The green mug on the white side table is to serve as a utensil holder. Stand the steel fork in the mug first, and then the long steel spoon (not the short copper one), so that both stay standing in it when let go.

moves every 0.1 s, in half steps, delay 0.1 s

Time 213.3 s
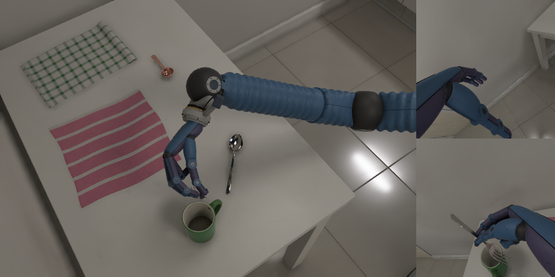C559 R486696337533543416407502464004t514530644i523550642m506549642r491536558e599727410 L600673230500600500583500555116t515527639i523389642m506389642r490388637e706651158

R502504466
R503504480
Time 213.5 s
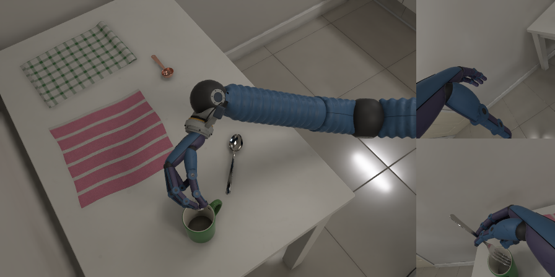C559 R486697332531538413405502467004t514530644i523550642m506549642r491536558e600731408 L600673230500600500583500555116t515527639i523389642m506389642r490388637e706651158

R504500490
hold
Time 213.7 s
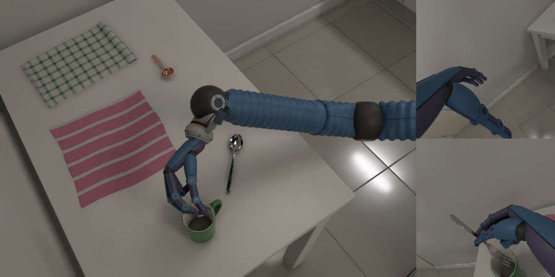C559 R485697330531538413405501467004t514530644i523550642m506549642r491536558e600731406 L600673230500600500583500555116t515527639i523389642m506389642r490388637e706651158

hold
hold
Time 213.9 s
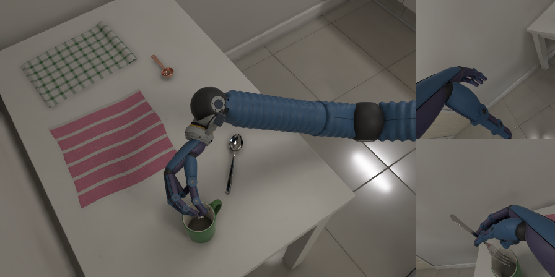C559 R485698329531538413405501467004t514530644i523550642m506549642r491536558e600732406 L600673230500600500583500555116t515527639i523389642m506389642r490388637e706651158

R502506497
R501518494
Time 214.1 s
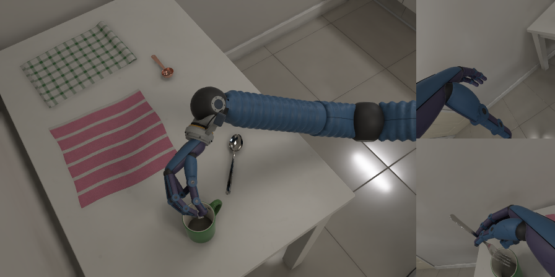C559 R485698329531538413405501467004t514530644i523550642m506549642r491536558e600732406 L600673230500600500583500555116t515527639i523389642m506389642r490388637e706651158

R500530496
R503538499
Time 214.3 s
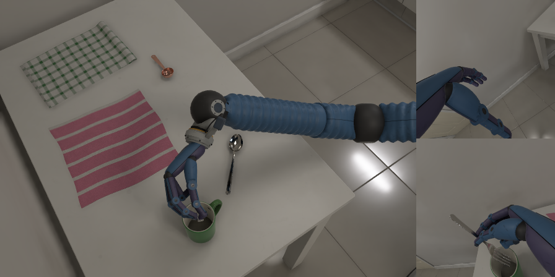C559 R485700329531538413405501467004t514530644i523550642m506549642r491536558e600733406 L600673230500600500583500555116t515527639i523389642m506389642r490388637e706651158

R503546502
R503548502
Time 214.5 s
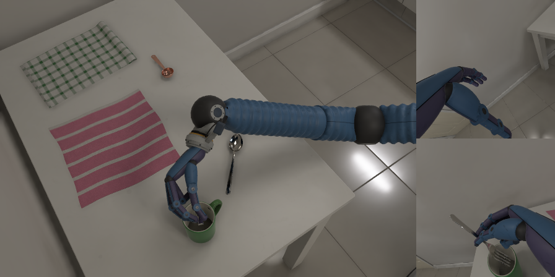C559 R485706329531538413405501467004t514530644i523550642m506549642r491536558e602735405 L600673230500600500583500555116t515527639i523389642m506389642r490388637e706651158

R503544499
R503536499
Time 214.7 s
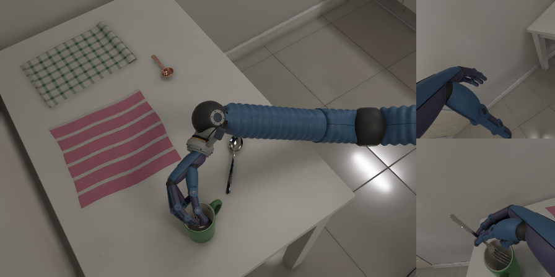C559 R485710329531538413405501467004t514530644i523550642m506549642r491536558e603737405 L600673230500600500583500555116t515527639i523389642m506389642r490388637e706651158

R503526499
R503518499t501512499i499495498m500494497
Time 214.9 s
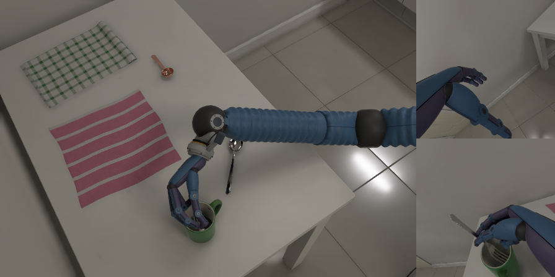C559 R485716329531538413405501467004t514530644i523550642m506549642r491536558e604739405 L600673230500600500583500555116t515527639i523389642m506389642r490388637e706651158

R503506499t500504500i500498499m500498499
Rt500499500i500501500m500501500
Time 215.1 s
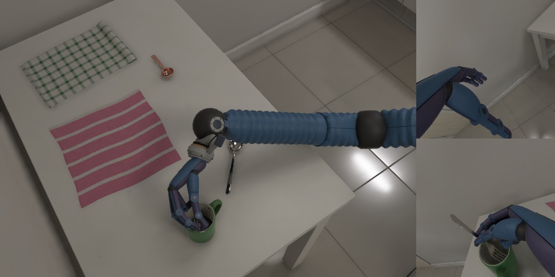C559 R485718329531538413405501467004t514530644i523550642m506549642r491536558e605740405 L600673230500600500583500555116t515527639i523389642m506389642r490388637e706651158

hold
Ri500501500m500501500
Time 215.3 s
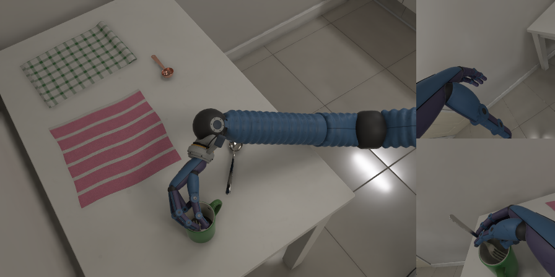C559 R485718329531538413405501467006t514529644i523550642m506550642r491536558e605740405 L600673230500600500583500555116t515527639i523389642m506389642r490388637e706651158

Rt500499500i500501500
Rt500497501i500503500m500503500
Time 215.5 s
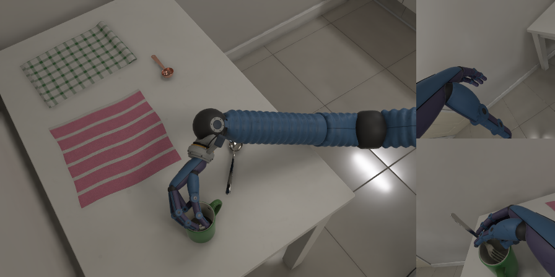C559 R485718329531538413405501467007t514528644i523551642m506550643r491536558e605740405 L600673230500600500583500555116t515527639i523389642m506389642r490388637e706651158

Rt500494501i500508500m500508500r500498504
Rt501495500m500508500r500497507
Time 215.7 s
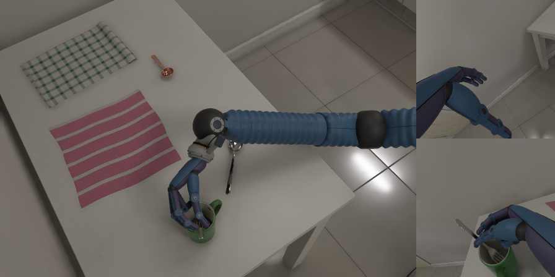C559 R485718329531538413405501467009t514528644i523552642m506551642r491536558e605740405 L600673230500600500583500555116t515527639i523389642m506389642r490388637e706651158

Rt501498500r500496508
Rt501500499r500499507
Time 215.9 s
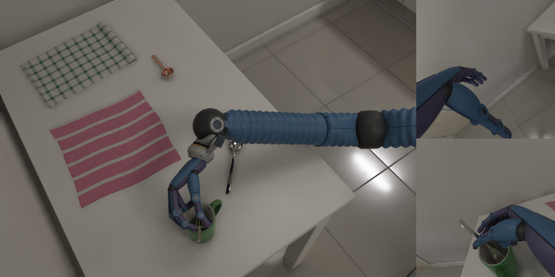C559 R485718329531538413405501467018t514524645i523558642m506557642r491534562e605740405 L600673230500600500583500555116t515527639i523389642m506389642r490388637e706651158

Rr500499505
Rr500500504
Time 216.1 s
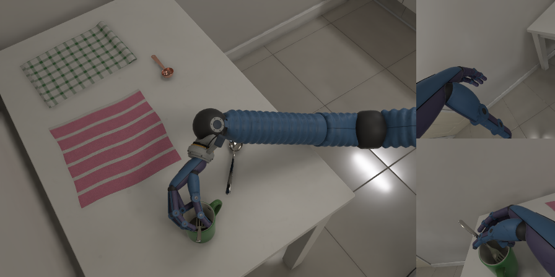C559 R485718329531538413405501467020t515523645i523559642m506559642r491532566e605740405 L600673230500600500583500555116t515527639i523389642m506389642r490388637e706651158

hold
hold
R500484516t500496500i500503500m500503500
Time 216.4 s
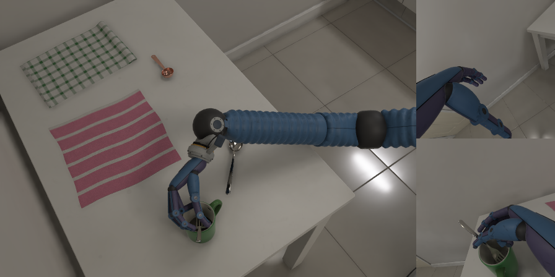C559 R485718329531538413405501467019t515525644i523559642m506559642r491532570e605740405 L600673230500600500583500555116t515527639i523389642m506389642r490388637e706651158

R494470536500502500500
R495454558504504500500
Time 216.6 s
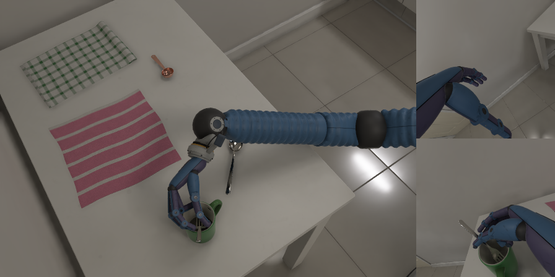C559 R485717330531538413405502467020t515524644i523559642m506559642r491532570e605740405 L600673230500600500583500555116t515527639i523389642m506389642r490388637e706651158

R501446571512506503500
R513444578530512509500
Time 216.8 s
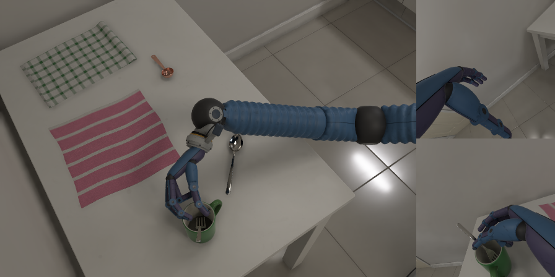C559 R484713336530539413405502469025t515522644i523562642m506562643r491532570e604737409 L600673230500600500583500555116t515527639i523389642m506389642r490388637e706651158

R524450576542516512500
R533458569549520511500
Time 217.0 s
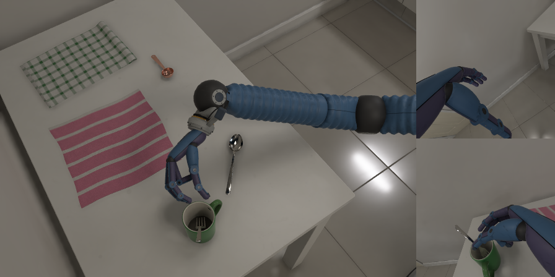C559 R484708344525548416404502473025t515521644i523562642m506562643r491532570e605733416 L600673230500600500583500555116t515527639i523389642m506389642r490388637e706651158

R538472561551520508500
R544488555551520508500
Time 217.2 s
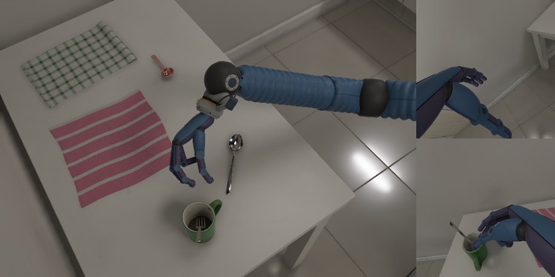C559 R487705353517563424402502481025t515521644i523562642m506562643r491532570e607727427 L600673230500600500583500555116t515527639i523389642m506389642r490388637e706651158

R547502550551520505500
R547518545550520503500
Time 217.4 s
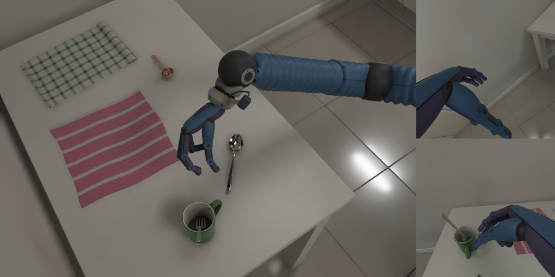C559 R490704358511574433401503487025t515521644i523562642m506562643r491532570e611721437 L600673230500600500583500555116t515527639i523389642m506389642r490388637e706651158

R546530540551520501500e523448559
R546546533552520499500
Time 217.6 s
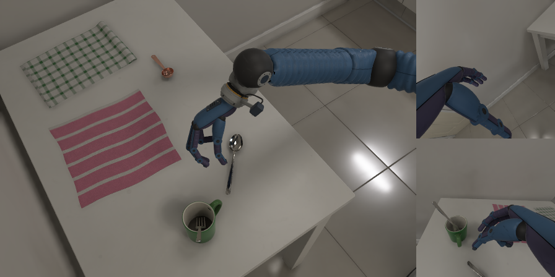C559 R496707365504587452400503497025t515521644i523562642m506562643r491532570e614716445 L600673230500600500583500555116t515527639i523389642m506389642r490388637e706651158

R542558528551520496500
R536574522548518494500
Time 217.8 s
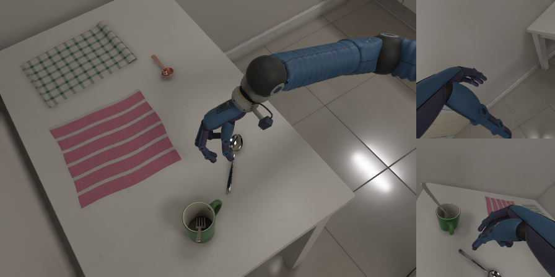C559 R500713370501595469400503506025t515521644i523562642m506562643r491532570e617710451 L600673230500600500583500555116t515527639i523389642m506389642r490388637e706651158

R530580516541516495500
R522578511528510496500
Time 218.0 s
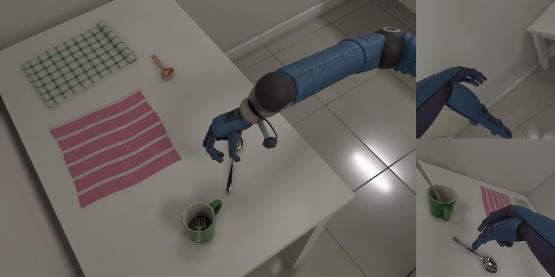C559 R504721373501599486401503513025t515521644i523562642m506562643r491532570e617708453 L600673230500600500583500555116t515527639i523389642m506389642r490388637e706651158

R515566507514504497500
R510548504
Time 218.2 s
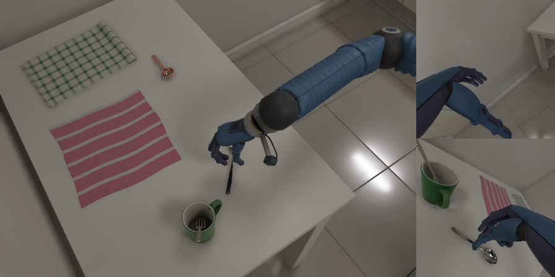C559 R506731375502600498402503518025t515521644i523562642m506562643r491532570e618709453 L600673230501600500583500555116t515527639i523389642m506389642r490388637e706651158

R506532501
R503514499
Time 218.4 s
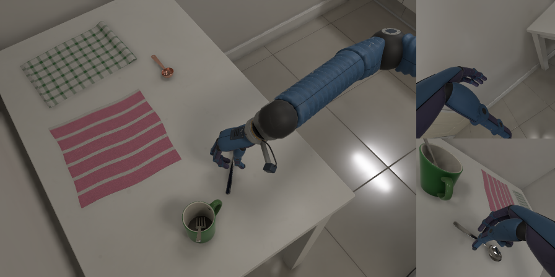C559 R507737376503600499402503519025t515521644i523562642m506562643r491532570e619710453 L600673231500600500583500555116t515527639i523389642m506389642r490388637e706651158

hold
hold
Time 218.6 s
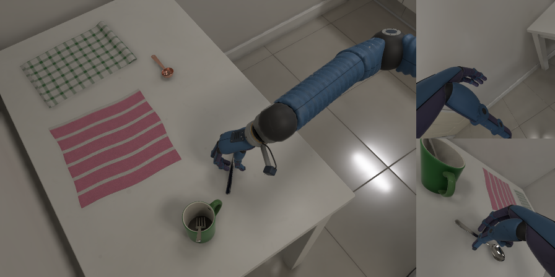C559 R507739376503600499402503519025t515521644i523562642m506562643r491532570e619711454 L600673230500600500583500555116t515527639i523389642m506389642r490388637e706651158

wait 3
R502496501
hold
hold
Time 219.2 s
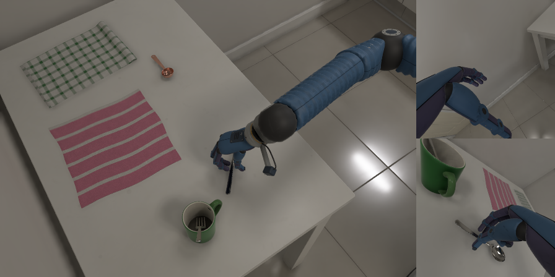C559 R507739376503600499402503519025t515521644i523562642m506562643r491532570e619711454 L600673230500600500583500555116t515527639i523389642m506389642r490388637e706651158

hold
R502500501
R499508502501498503500
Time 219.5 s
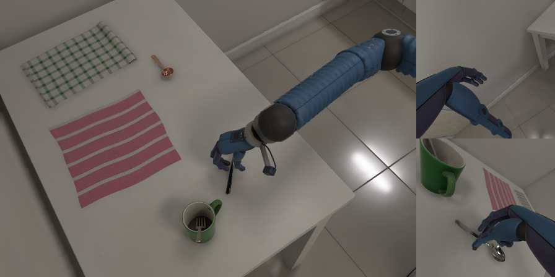C559 R507739376503600499402503519025t515521644i523562642m506562643r491532570e619711454 L600673230500600500583500555116t515527639i523389642m506389642r490388637e706651158

R499512502501496503500
R502514501
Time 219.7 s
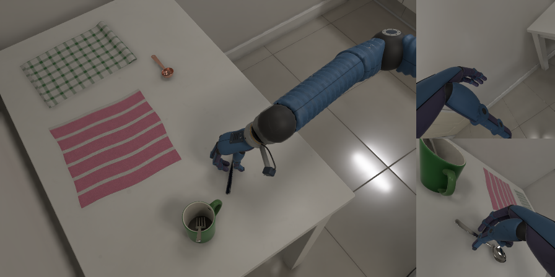C559 R507740376503600500402503518025t515521644i523562642m506562643r491532570e619711454 L600673230500600500583500555116t515527639i523389642m506389642r490388637e706651158

R502514501
R503514499
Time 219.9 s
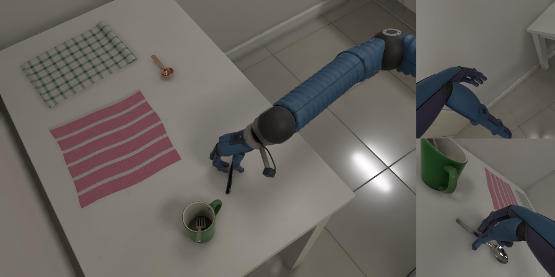C559 R506743377502600500401502517025t515521644i523562642m506562643r491532570e620712454 L600673230500600500583500555116t515527639i523389642m506389642r490388637e706651158

R503510499
R503506499
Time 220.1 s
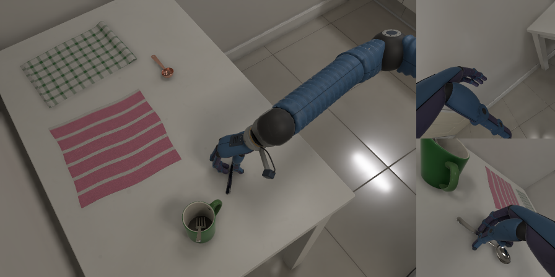C559 R506744377502600500401502517025t515521644i523562642m506562643r491532570e620712454 L600673230500600500583500555116t515527639i523389642m506389642r490388637e706651158

hold
Ri501500500
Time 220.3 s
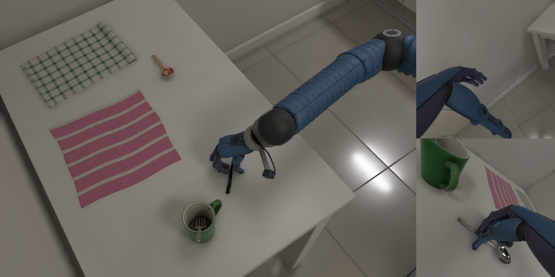C559 R506745376502600499401502517025t515521644i523562642m506562642r491532570e620712454 L600673230500600500583500555116t515527639i523389642m506389642r490388637e706651158

Rt500504500i500497500m500496500
Rt500505500i500496500m500495500
Rm500495500
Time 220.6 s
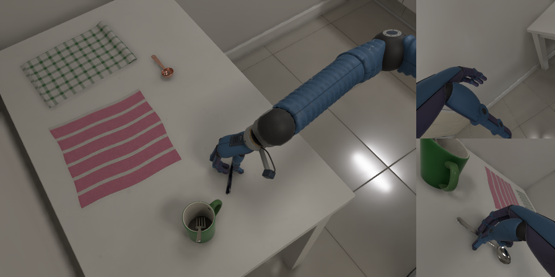C559 R506745377502600499401502517024t515522644i524561642m506560642r491532570e620713454 L600673230500600500583500555116t515527639i523389642m506389642r490388637e706651158

Rt500505500i500496500m500495500
Rt500505500i500496501m500495500
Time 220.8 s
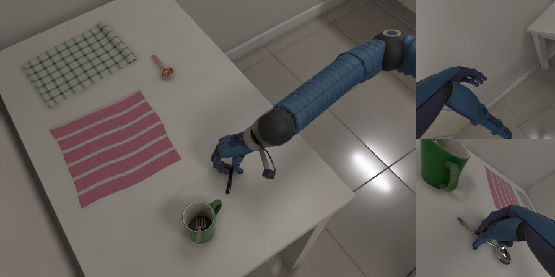C559 R506745376502600499401502517020t515523644i523558642m506556642r491532570e620713454 L600673230500600500583500555116t515527639i523389642m506389642r490388637e705651158

Rt500505500m500495500
Rt500505500i500496500m500495500
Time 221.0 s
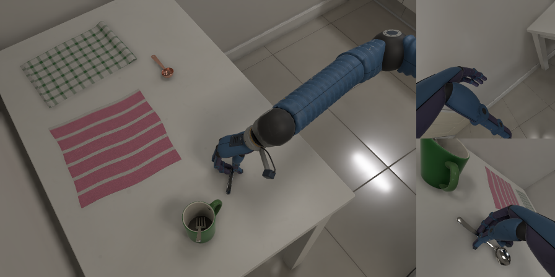C559 R506745376502600499401502517017t515523644i524557642m506554642r491532570e620713454 L600673230500600500583500555116t515527639i523389642m506389642r490388637e705651158

Rt500505500i500495500m500495500
Rt500505500i500495500m500495500
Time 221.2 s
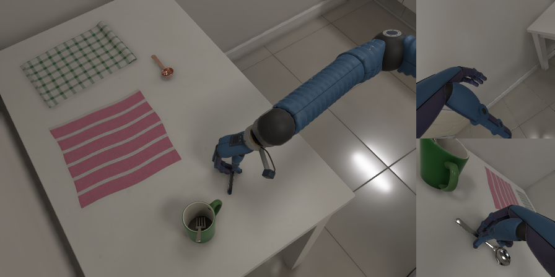C559 R506744377502600499401502517013t515526644i524556642m506551642r491532570e620713454 L600673230500600500583500555116t515527639i523389642m506389642r490388637e705651158

Ri500496501m500496500
Rt501500500i500495500m500500499
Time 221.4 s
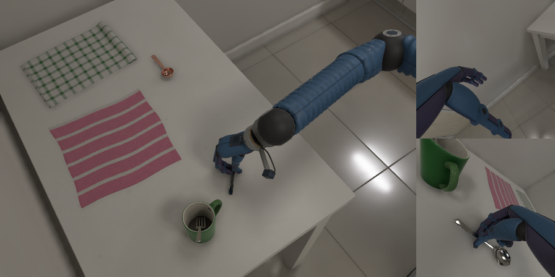C559 R506745377502600499401502517008t514526644i524552642m506548642r491532570e620713454 L600673230500600500583500555116t515527639i523389642m506389642r490388637e705651158

Ri500495500
Rt500501500i500499499m500498499
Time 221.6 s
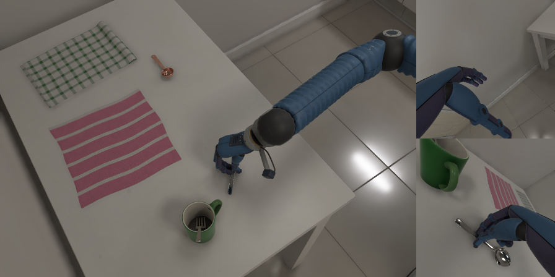C559 R506744377502600499401502517007t515526644i524550642m506548642r491532570e620713454 L600673230500600500583500555116t515527639i523389642m506389642r490388637e705651158

Rt500510500i499498499m500495499r500500499
Rt501518499i498495497m499492497r500500496
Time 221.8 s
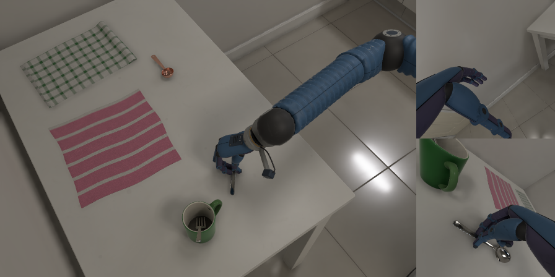C559 R506745377502600499401502517007t515526644i524549642m506548642r491532570e620713454 L600673230500600500583500555116t515527639i523389642m506389642r490388637e705651158

Rt502522499i498493497m499491496
Rr500500496
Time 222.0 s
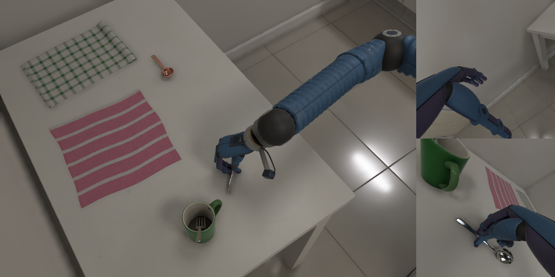C559 R506745376502600499401502517002t514529644i523548641m506544641r491532568e620713454 L600673230500600500583500555116t515527639i523389642m506389642r490388637e706651158

Rt502520499i499493498m500493497r500501496
hold
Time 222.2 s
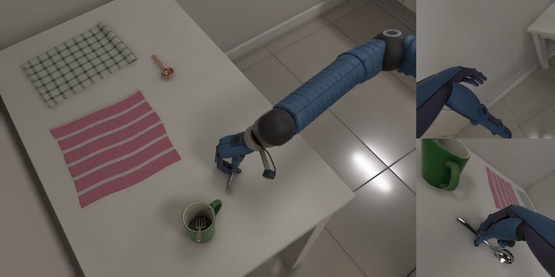C559 R507745376502600499401502517000t514530644i523547641m506544641r491532566e620713454 L600673230500600500583500555116t515527639i523389642m506389642r490388637e706651158

Rr500501497
Rm499493496r500501497
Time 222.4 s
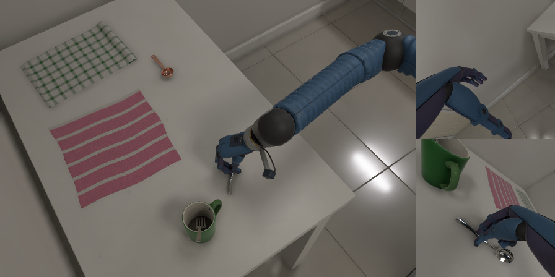C559 R507745376502600499401502517000t514530644i523546641m507544641r491533563e620713454 L600673230500600500583500555116t515527639i523389642m506389642r490388637e705651158

Rm499492496r500501497
hold
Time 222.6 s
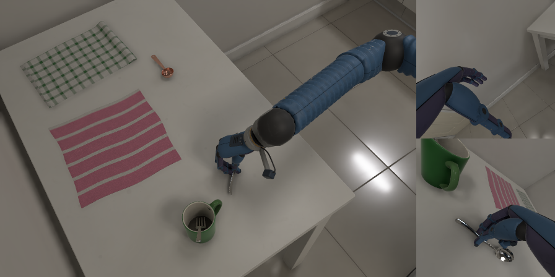C559 R507745376502600499401503517000t514530644i524546641m506544641r491533562e620713454 L600673230500600500583500555116t515527639i523389642m506389642r490388637e705651158

R501496498t502520498r500501497
R501484498
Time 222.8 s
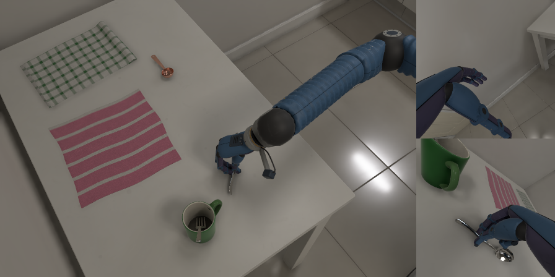C559 R507745376503600499401503517000t514530644i524546641m506543642r491534560e620713454 L600673230500600500583500555116t515527639i523389642m506389642r490388637e705651158

R501464498
R500442496496498502500t501519498r500501499
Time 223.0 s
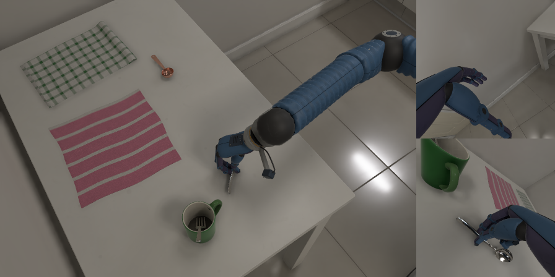C559 R506744376503600500401503517000t515531644i524547642m506544642r491534558e620713454 L600673230501600500583500555116t515527639i523389642m506389642r490388637e705651158

R501424491489494503500
R498412485482490503500m499490494e492486498
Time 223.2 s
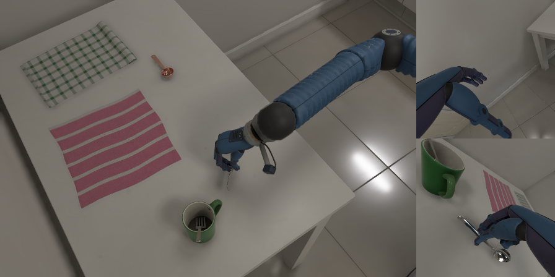C559 R506739376502600498401502516000t515532644i524547642m507544642r491535558e619711454 L600673231501600500583500555116t515527639i523389642m506389642r490388637e706651158

R491402476473486502500
R487400468463482503500
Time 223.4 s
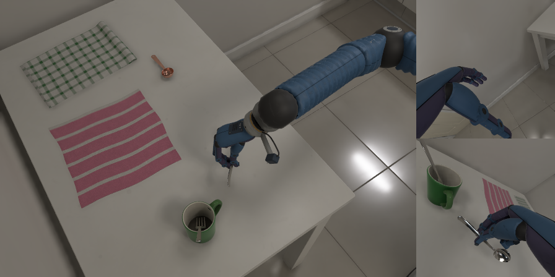C559 R505727373501599490401502511000t515532644i524547642m507544642r491535558e619709454 L600672230500600500583500555116t515527639i523389642m506389642r490388637e706651158

R483404459457478502500
R480412452455478501500
